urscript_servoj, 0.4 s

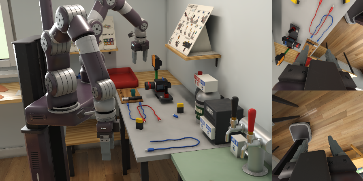R joints 38 -1 44 108 0 29 -45, 292 -367 228, 0 1 -100, 12 -99 -1, 71. L joints 52 3 21 105 -18 46 -90, 243 505 349, -11 22 -97, -76 -64 -6, 60. Torso joints 738. Base. Camera 599 -1301 766, -20 93 -31, 98 20 -4
servoj([0.6591, -0.0139, 0.7700, 1.8793, 0.0056, 0.5112, -0.7856]) # right
rq_move(62) # right
servoj([0.9107, 0.0595, 0.3654, 1.8292, -0.3154, 0.8072, -1.5640]) # left
rq_move(94) # left
set_torso([0.738])
set_base([0.000, 0.000, 0.0000])

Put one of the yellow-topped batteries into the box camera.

servoj([0.6596, -0.0132, 0.7699, 1.8788, 0.0066, 0.5118, -0.7869]) # right
servoj([0.7103, 0.1252, 0.4295, 1.7653, -0.4072, 0.8211, -0.7771]) # left
